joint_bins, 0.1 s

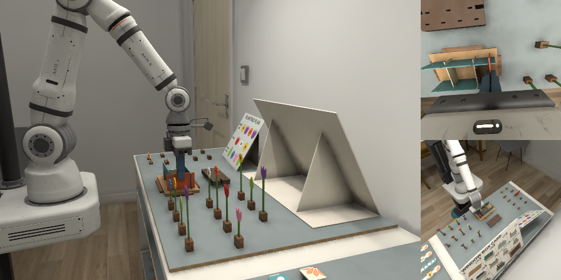R joints 16 11 133 0 36 -12, 405 -102 66, 0 0 -100, -8 -100 0, 1. Torso joints 451. Camera 161 -956 359, 36 91 -21, 93 -37 -1

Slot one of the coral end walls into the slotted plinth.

128 128 128 128 128 128 38 128
